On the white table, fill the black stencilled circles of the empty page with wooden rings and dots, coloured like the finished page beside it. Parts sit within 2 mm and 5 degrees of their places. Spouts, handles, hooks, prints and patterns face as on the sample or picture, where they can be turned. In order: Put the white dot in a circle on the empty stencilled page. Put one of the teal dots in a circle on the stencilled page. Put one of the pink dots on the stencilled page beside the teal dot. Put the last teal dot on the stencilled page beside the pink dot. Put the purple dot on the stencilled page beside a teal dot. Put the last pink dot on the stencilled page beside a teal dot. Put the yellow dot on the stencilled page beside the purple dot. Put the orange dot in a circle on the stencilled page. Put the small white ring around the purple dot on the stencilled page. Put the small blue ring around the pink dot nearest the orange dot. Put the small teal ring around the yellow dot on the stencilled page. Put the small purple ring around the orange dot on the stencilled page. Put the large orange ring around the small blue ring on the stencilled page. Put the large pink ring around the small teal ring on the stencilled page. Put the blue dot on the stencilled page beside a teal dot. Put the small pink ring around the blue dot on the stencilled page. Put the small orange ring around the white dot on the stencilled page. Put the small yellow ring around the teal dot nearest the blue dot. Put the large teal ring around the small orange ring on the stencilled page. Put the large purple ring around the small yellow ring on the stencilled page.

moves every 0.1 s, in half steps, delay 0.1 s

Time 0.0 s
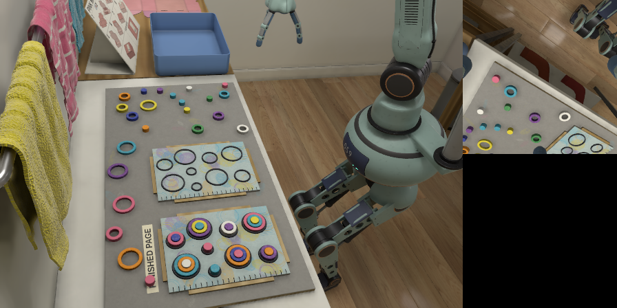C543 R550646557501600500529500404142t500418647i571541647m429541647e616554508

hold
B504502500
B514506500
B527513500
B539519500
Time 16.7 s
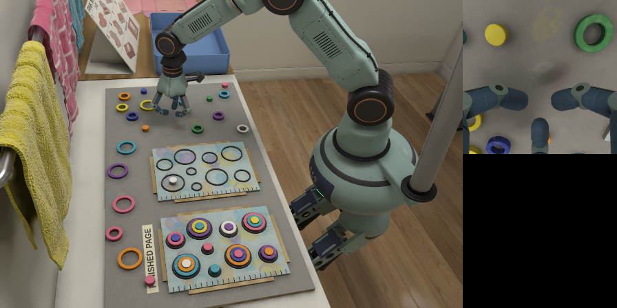C543 R471694512501600499493499400026t500479632i518510632m482511632e538582488

R489502601502480502500
R490504599502480502500
R491508585502480500500
R492514573502480500500
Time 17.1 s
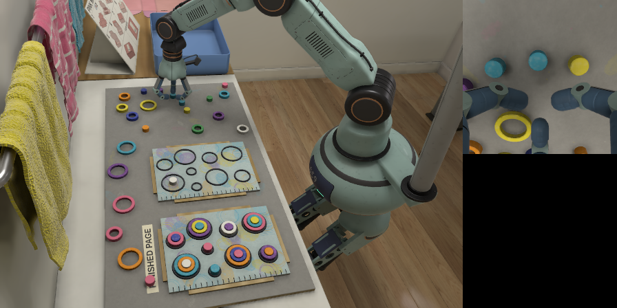C543 R469694534500600499509499400026t500479632i518510632m482510632e535589499

R496518547502484500500
R498518526500490502500
R499512510500494502500
hold
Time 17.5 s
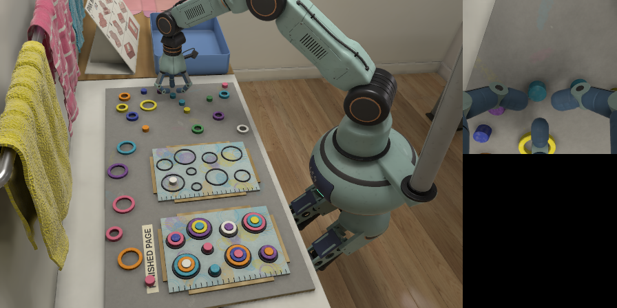C543 R468698543500600499519499402026t500479632i518510632m482510632e534593503

hold
hold
R500508500
R500518500
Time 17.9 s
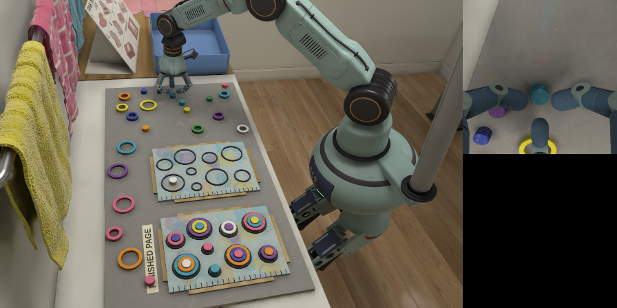C543 R468699543500600500520500402026t500479632i518510632m482510632e534594503

R500524498
R500522498
R500516500
R500510500
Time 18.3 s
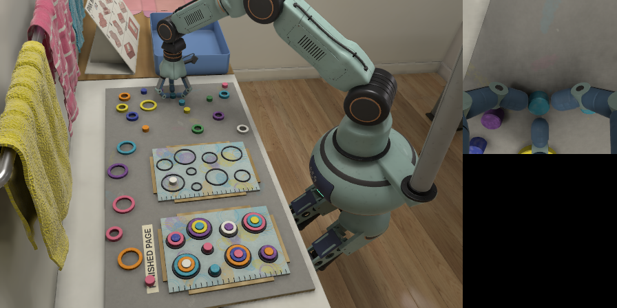C543 R468703543500600500520500402026t500479632i518510632m482510632e533596504

R500506500
hold
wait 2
Rt500505500i496498500m504498500
hold
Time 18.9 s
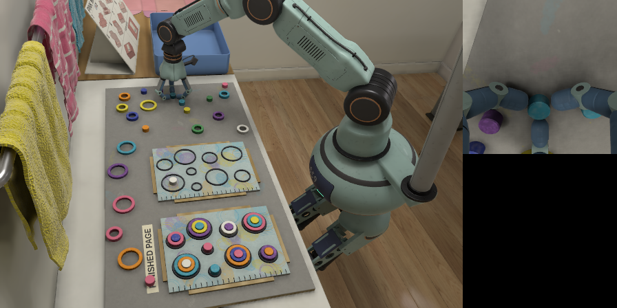C543 R468704543500600500520500402026t500479632i518510632m482510632e532596504

Rt500505500i496498500
Rt500504500i496498500m504497500
Rt500500499i498499499m501499499
Rt500501498i496497497m504497497
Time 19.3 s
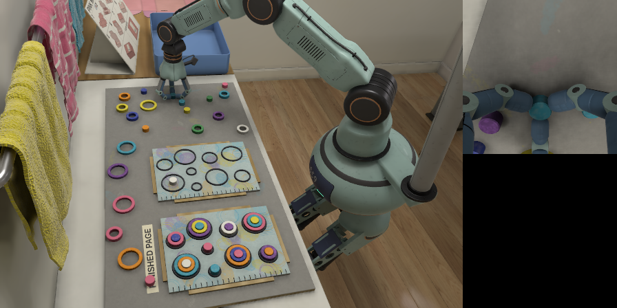C543 R468704543500600500520500402018t500483633i515509633m485509633e532596504

Rt500502497i495497496m505497496
Rt500504498m506497497
R500498500i495497497
R500492500
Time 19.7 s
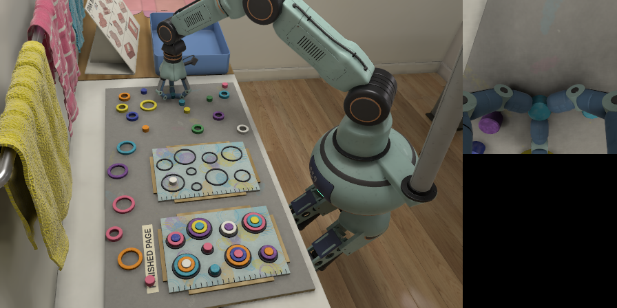C543 R468704543500600500520500402017t500483632i514508632m486508632e532596504

R502480498500502500500
R501466492500508500500
R506458473500516500500
R511456445500522500500
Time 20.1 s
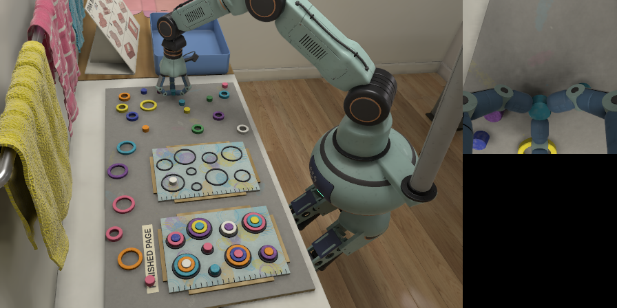C543 R469698540500600500513500401017t500483632i515508632m486508632e535591501

R517466418500524498500
R520482404500526498500
R522494400500526500500
R523498396498526500500
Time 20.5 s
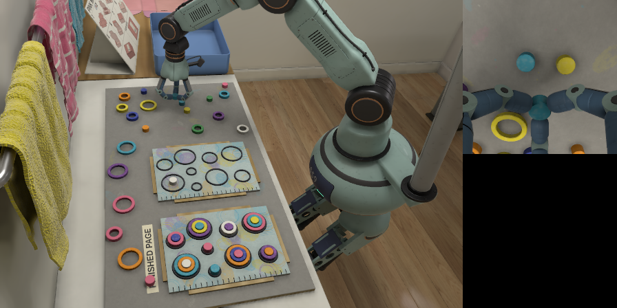C543 R473693520500600501494501400017t500483632i515508632m486508632e539581490

R523498396498524500500
R521500398498524498500
R521500398498526498500
R523500396500526500500
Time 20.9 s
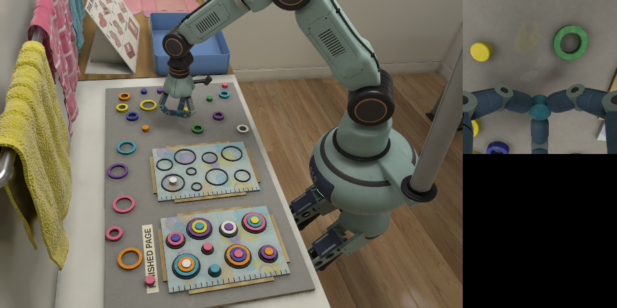C543 R478693498500600500475500403017t500483632i515508632m486508632e543575480

R523500396500526500500
R523502396498526500500
R520504406498526498500
R517508416498526498500
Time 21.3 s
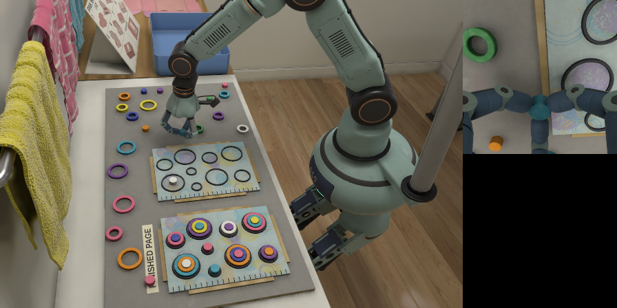C543 R482693476500600501457501410017t500483632i515508632m486508632e547572470

R513514439498524500500
R509518463498518500500
R504516482498510500500
R501510492
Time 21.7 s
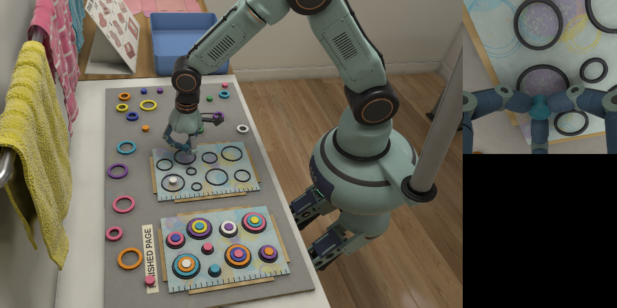C543 R484696466500600500445500416017t500483632i515508632m486508632e547572466

R500502498500502500500
hold
hold
hold
R498510502
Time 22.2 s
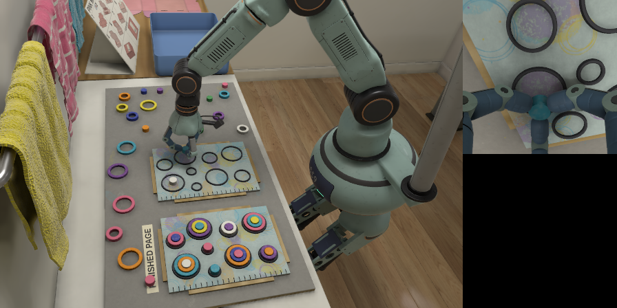C543 R484697466500600500444500417017t500483632i515508632m486508632e547572466

R498520502
R498522502
R500520500
R500516500
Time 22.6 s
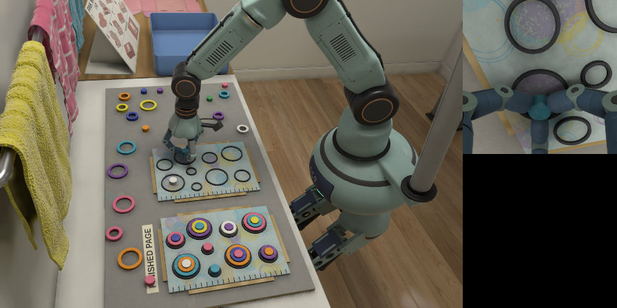C543 R484700466500600500444500417017t500483632i515508632m486508632e544574466

R500510500
R500506500
hold
hold
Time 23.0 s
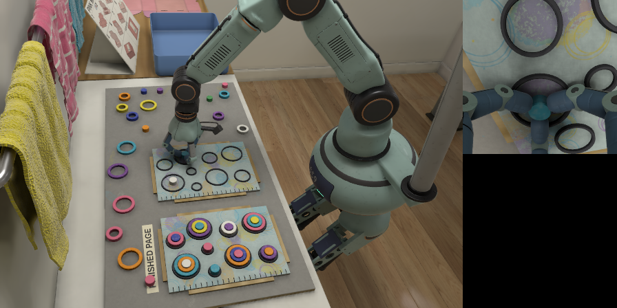C543 R484702466500600500444500417017t500483632i515508632m486508632e543575466

Rt500502499i496498498m504498497
R500500500t500501499i499499499m501499499
Rt500499500i501501500m499501500
Rt500497500i503502500m497502500
Rt500497500
R500500500
Rm498501500
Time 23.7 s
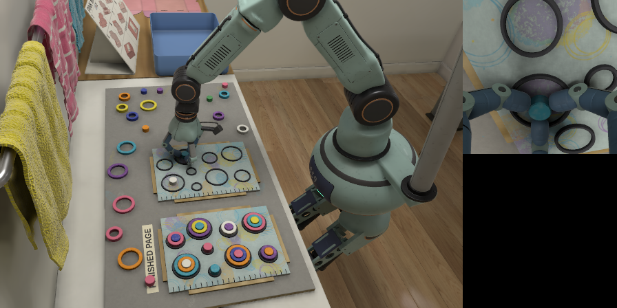C543 R484702466500600500445500417023t500480632i517510632m483510632e543575466

hold
R500498500t500499501
R500486500
R502474504
R506466522
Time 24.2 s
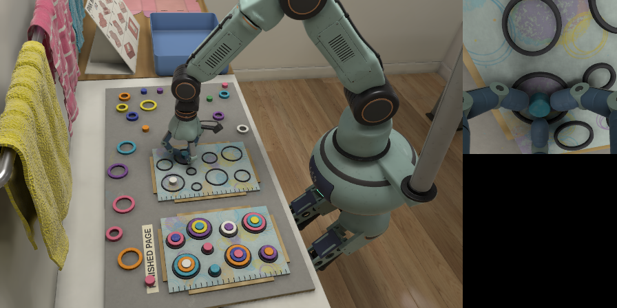C543 R484699466500600500445500417025t500479633i518510632m482510632e545574466

R514464545m500500501
R522474572
R528486596
R531494608
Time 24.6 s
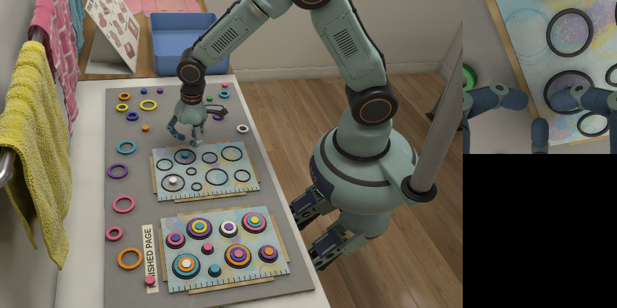C543 R489694481500600500444500417026t500479633i518510632m482511633e550569472

R531498610
R531500608
R533502610
R533502608
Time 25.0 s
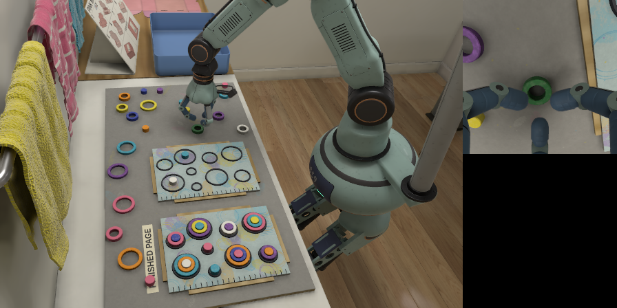C543 R496694505500600499445499417026t500479633i518510632m482510633e552568482

R531500606
R531500606
R533500608
R531500610
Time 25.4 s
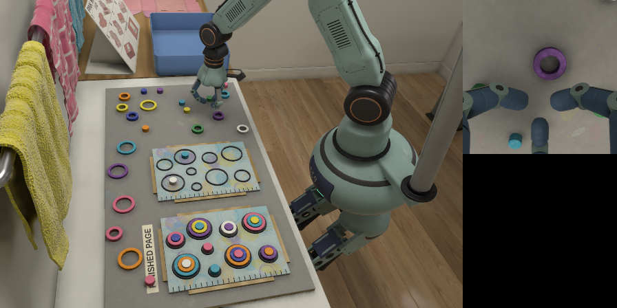C543 R503694528500600499445499417026t500479633i518510632m482510633e553569492

R531500608
R533502608
R531502606
R528506594
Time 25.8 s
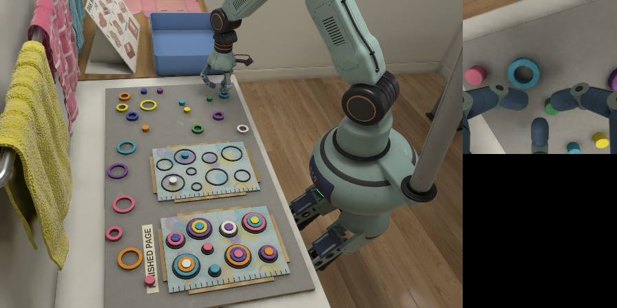C543 R510694551500600499445499417026t500479633i518510632m482510633e554573504

R523512580
R517518555
R509520531
R503512514504500500500
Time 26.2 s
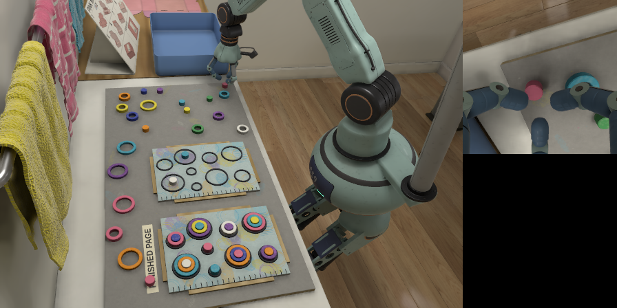C543 R514697564500600499445499417026t500479633i518510632m482510633e553577512

hold
R500500498
hold
R500502500
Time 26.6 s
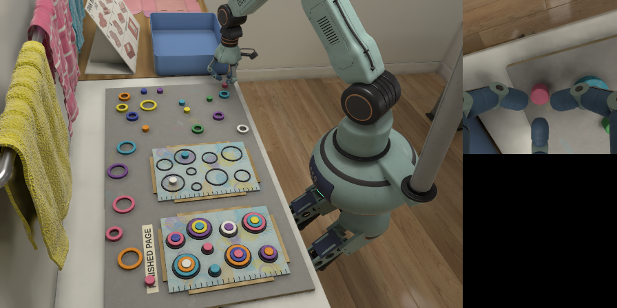C543 R514698565500600500445500417026t500479633i518510632m482510633e553577512

R500510500
R500518500
R498522498
R498522498
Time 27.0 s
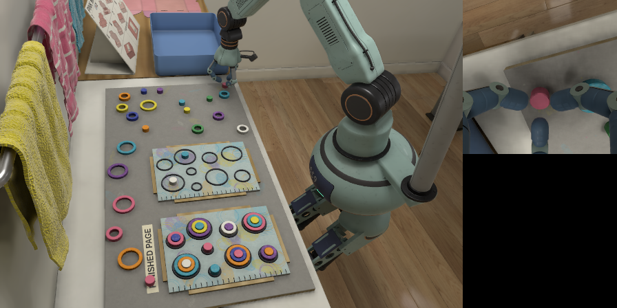C543 R514701565500600500445500417026t500479633i518510632m482510633e552579513

R500518500
R500512500
R500506500
hold
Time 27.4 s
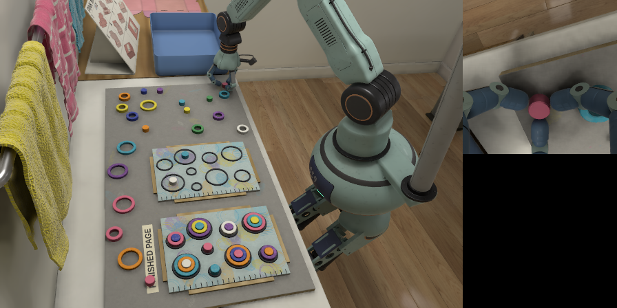C543 R514704565500600500445500417026t500479633i518510632m482510633e551580514

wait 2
Rt500505500i496498501m505497500
hold
Rt500505500
Rt500499500m501499500
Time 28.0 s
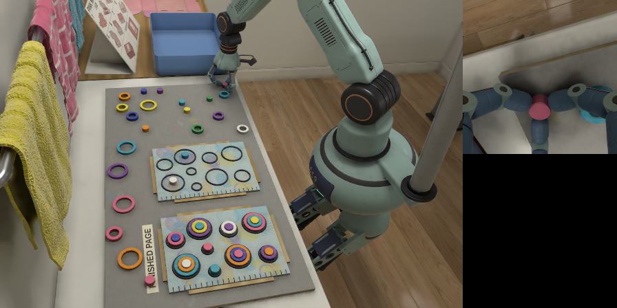C543 R514704565500600500445500417019t500483633i515509633m485509634e551580514

Rt500501498i497498497m503498497
R500500500t500503497i494497495m506496495
R500498500t500504497
R500492500i495498497m505498497
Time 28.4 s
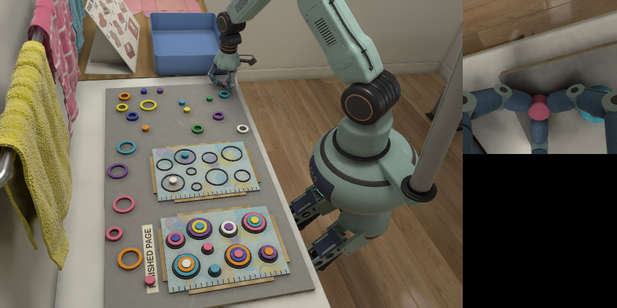C543 R514704565500600500445500417017t500483632i514508632m486507632e551580514

R500480496
R499466492
R493458470t500503499
R487458441
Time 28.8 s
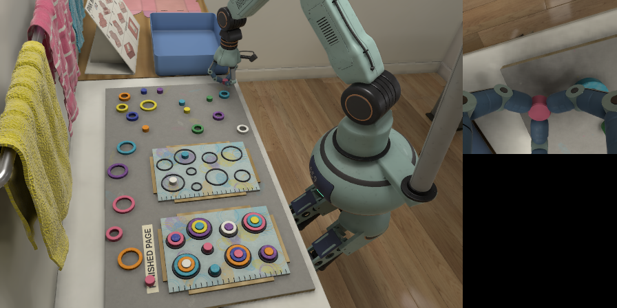C543 R513697562500600501445500417017t500483632i514508632m486508632e553576510

R483468417
R482482403498500498500
R479494395
R477500394
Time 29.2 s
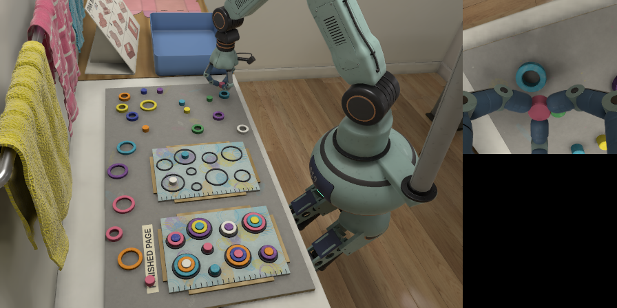C543 R509693542501600500445501417017t500483632i514508632m486508632e555570497

R479500395
R479500393
R479500393
R479500395
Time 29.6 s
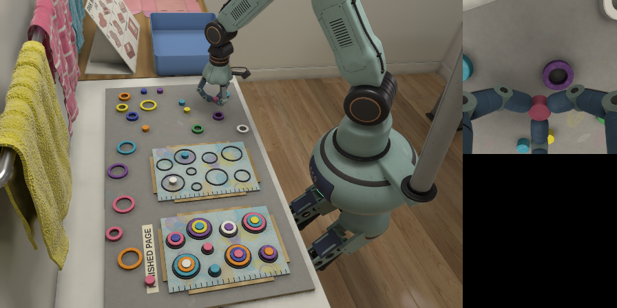C543 R504693518501600501445501417017t500483632i514508632m486508632e555567486

R477500396
R477500396
R477500396
R479500395
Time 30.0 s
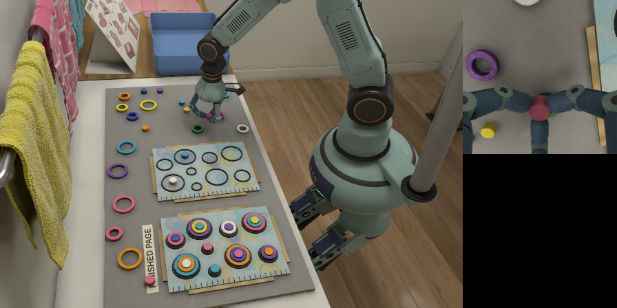C543 R499693496501600501445501417017t500483632i514508632m486508632e555566477

R479500393
R477500396t500503498i496497498
R477500394
R477502394
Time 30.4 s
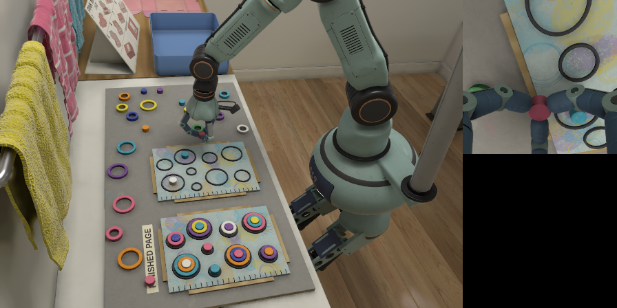C543 R494693473501600501445502417017t500483632i514508632m486508632e554566469

R480504401496500502500
R483508413
R487514437498500500500
R490520459
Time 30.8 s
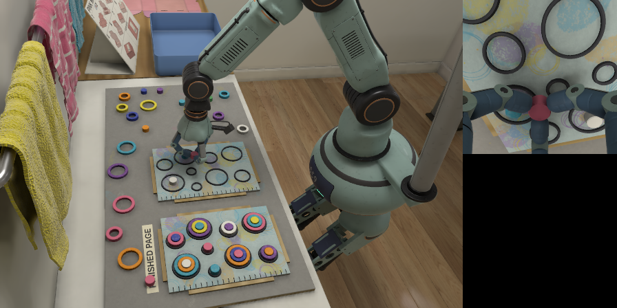C543 R490695454500600501444501417017t500483632i515508632m486508632e551569462

R496516480
R499508494
hold
hold
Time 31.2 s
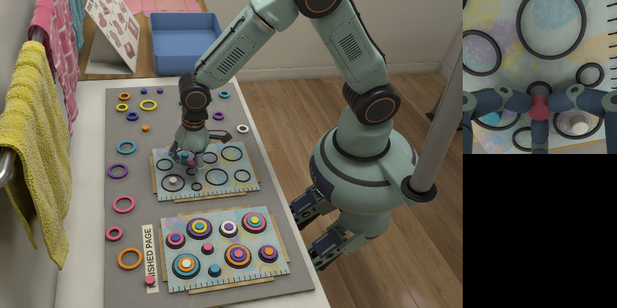C543 R490697451500600500445500417017t500483632i515508632m486508632e549571461

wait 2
R500508500
R500518500
R500524500
R500522500
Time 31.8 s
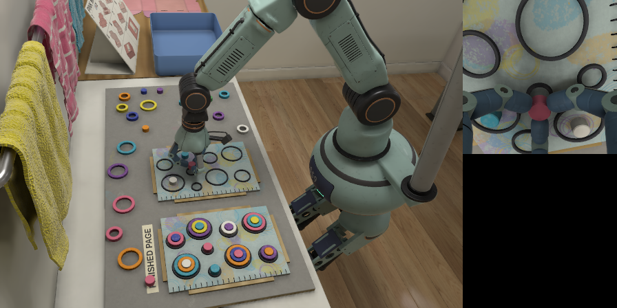C543 R490699451500600500444500417017t500483632i515508632m486508632e548572460

R500516500
R500510500
hold
hold
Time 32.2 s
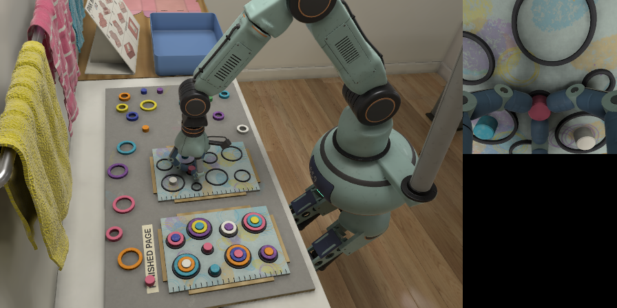C543 R490702451500600500445500417017t500483632i515508632m486508632e546573460

hold
Rt500501499i497498498m502498499
Rt500499500i499500500m501500500
Rt500498500i502501500m498501500
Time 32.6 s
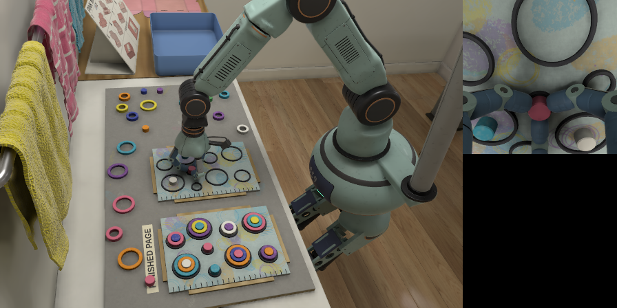C543 R490702451500600500445500417018t500482632i515508632m486508632e546573460

Rt500497500i503502500m497502500
hold
hold
Ri501501500
Rm499501500
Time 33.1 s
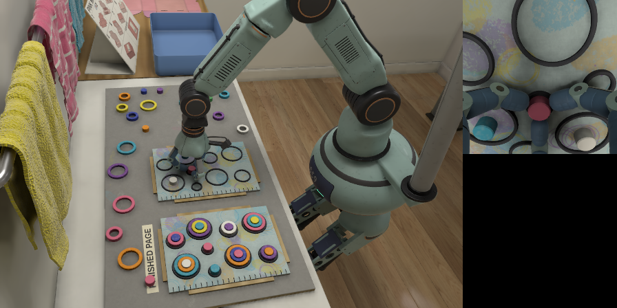C543 R490702451500600500445500417024t500479632i518510632m483510632e546573460

R500492500
R500480500
R497470510500498500500
R495466531500494500500
R491470555500490500500
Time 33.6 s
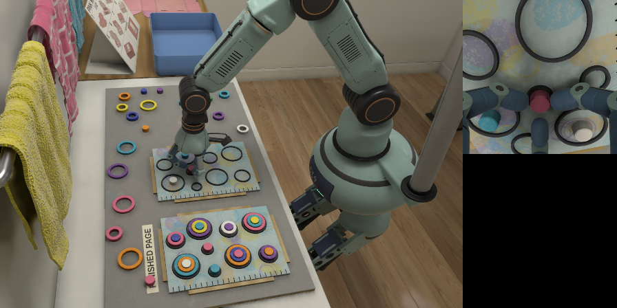C543 R489698453500600500446500416025t500479632i518510632m482510632e549571462

R487480579500486500500
R484490596500484500500
R483496602502482500500t500500501
R483500604502482500500
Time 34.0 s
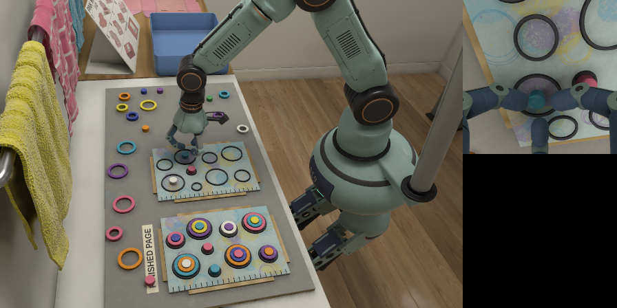C543 R486694471500600499455499411025t500479632i518510632m482510632e549570470

R483502606502482500500
R483500604502484500500
R485500604502484500500
R485500604502482502500
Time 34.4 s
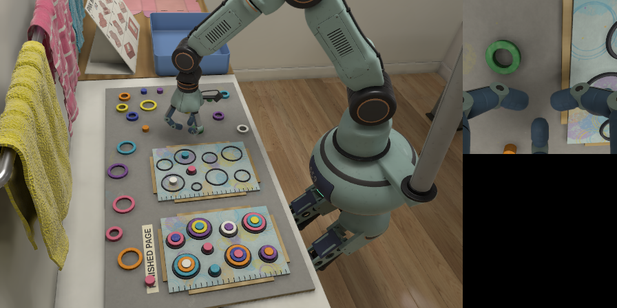C543 R483694494501600500467500406025t500479633i518510632m482510632e546573479

R483502604502482502500
R483500602502484500500
R482502600500484500500
R484506596500482500500
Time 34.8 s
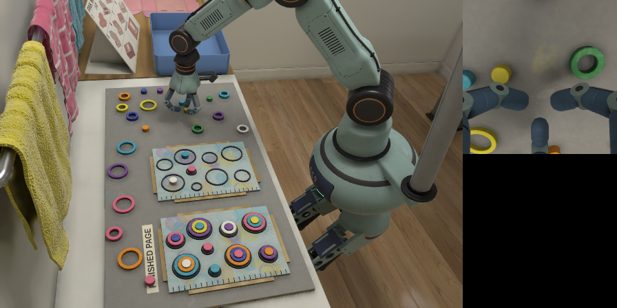C543 R480694516500600500479500402025t500479633i518510632m482510632e542578489

R487510583502482500500
R489514561502486500500
R493518539502488502500
R498518518502492502500
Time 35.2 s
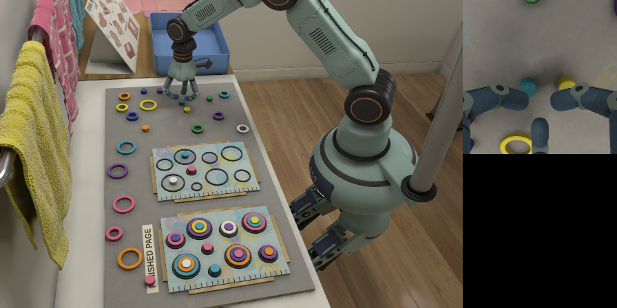C543 R477696532501600499491499400025t500479633i518510632m482510632e539584497

hold
hold
hold
R498508498
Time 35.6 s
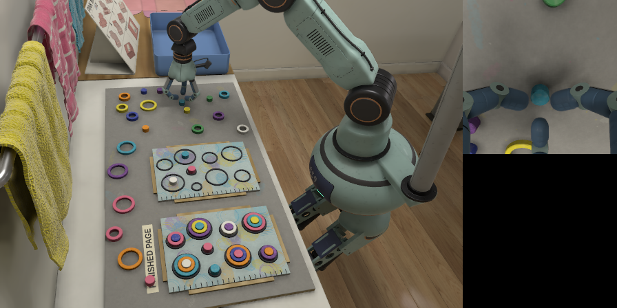C543 R477698534500600500494500400025t500479633i518510632m482510632e538585497

R498518498
R500524500
R500522500
R500518500
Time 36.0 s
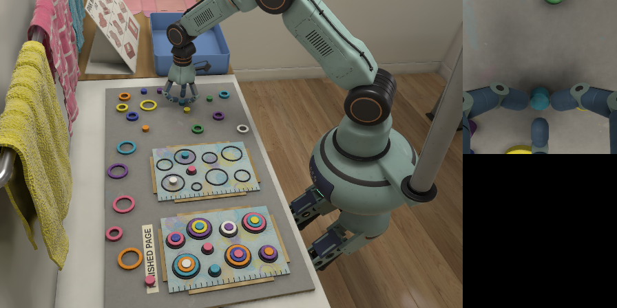C543 R477702534500600500494500400025t500479633i518510632m482510632e537587498

R500510500
R500504500
hold
hold
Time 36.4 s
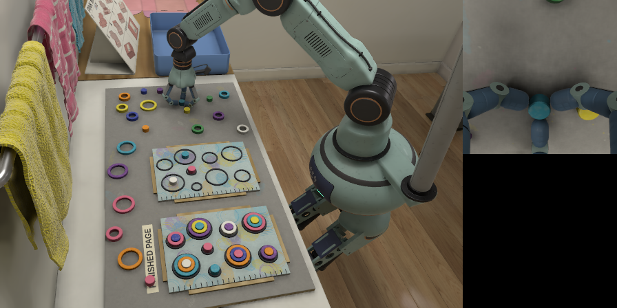C543 R477704534500600500494500400025t500479633i518510632m482510632e536588498

Rt500505500i496498501m504498501
R500500500
Rt500505500i496498500m504498500
Rt500499500
Rt500501498i497498497m503498497
Rt500503497i494497496m506496496
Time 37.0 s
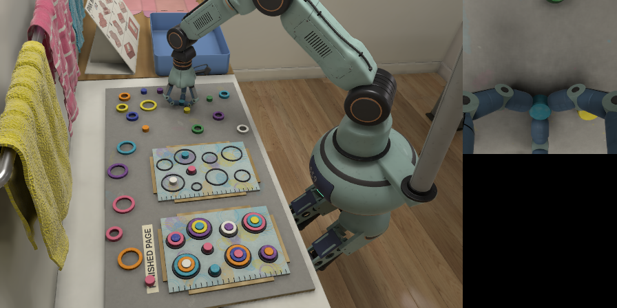C543 R477704534500600500494500400019t500482633i515509633m485509633e536587498

hold
R500496500m505497497
R500488500
R502474496500504500500
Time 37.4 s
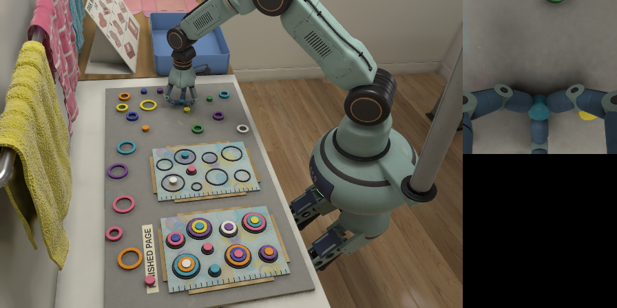C543 R477703533500600500494500400017t500483632i514508632m486508632e537587498

R503462486500506500500
R507458459500510500500
R512460433498512500500
R517472414498512498500
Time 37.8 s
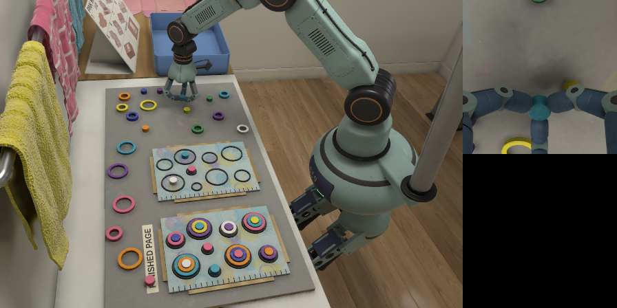C543 R478695528500600500488500401017t500483632i514508632m486508632e541580492

R518486404500514498500
R520496400500514500500
R519500398498514500500
R520500400498514500500
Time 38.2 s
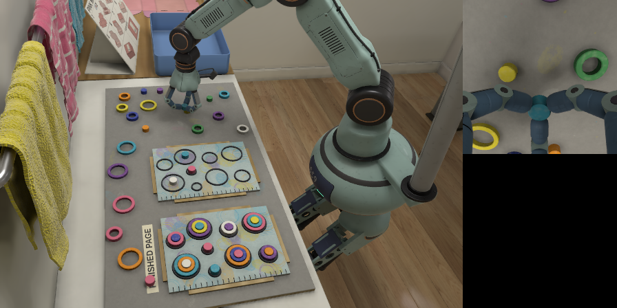C543 R482693507500600501478500402017t500483632i514508632m486508632e545573482

R519500398498514500500
R517500398498514498500
R518500400500514498500
R520500400500512500500i496497497
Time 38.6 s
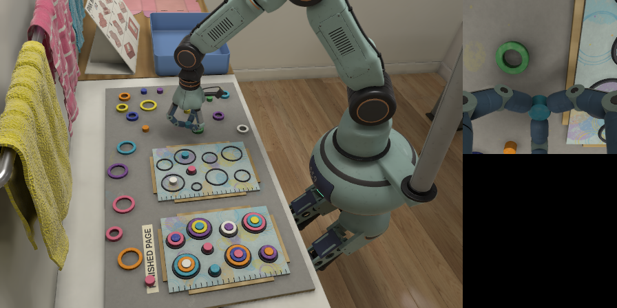C543 R486693484500600500467500405017t500483632i514508632m486508632e549570472

R520498400498512500500
R520500400498514498500
R517500398498514500500
R518502400498514500500
